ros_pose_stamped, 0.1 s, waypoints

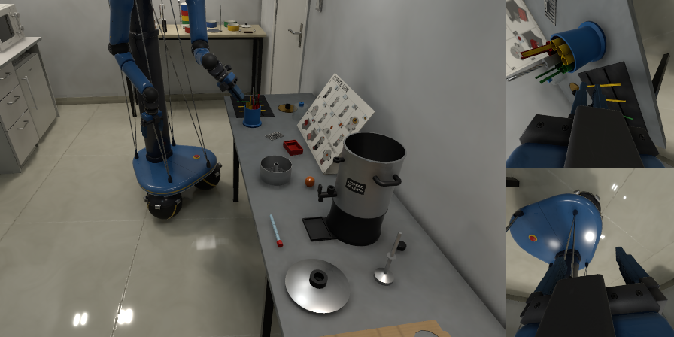R 136 -225 636, -15 3 -99, -9 -100 -2, 94. L 550 7 870, 55 36 -75, -81 4 -58, 14. Base. Camera 1499 -1276 1520, -46 69 -56, 82 57 3
right_pose: {position: {x: 0.1361, y: -0.2251, z: 0.6359}, orientation: {x: -0.996, y: 0.044, z: 0.078, w: 0.011}}
right_gripper: {position: 0.0940}
left_pose: {position: {x: 0.5500, y: 0.0069, z: 0.8699}, orientation: {x: -0.688, y: 0.634, z: -0.087, w: 0.342}}
left_gripper: {position: 0.0138}
base: {forward: 0.0000, left: 0.0000, turn_left: 0.000}

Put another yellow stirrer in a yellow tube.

right_pose: {position: {x: 0.1365, y: -0.2252, z: 0.6359}, orientation: {x: -0.996, y: 0.044, z: 0.078, w: 0.011}}
left_pose: {position: {x: 0.5422, y: 0.0133, z: 0.8620}, orientation: {x: -0.623, y: 0.701, z: -0.033, w: 0.347}}
base: {forward: -0.0002, left: 0.0002, turn_left: 0.000}
